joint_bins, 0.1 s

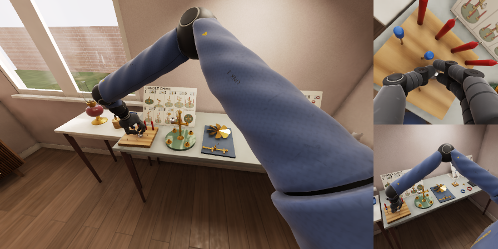R joints 118 -11 -123 85 -63 7 -109, 837 226 865, 41 -11 -90, 34 -90 27, 0, tips 0 -12 176, 15 3 175, -15 12 178. Torso joints 541. Base. Head -7 34. Camera 144 -12 1375, 82 -10 -57, -12 -99 0

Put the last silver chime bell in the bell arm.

128 128 128 128 128 128 128 0 128 128 128 128 128 128 128 128 128 128 128 128 128 128 128
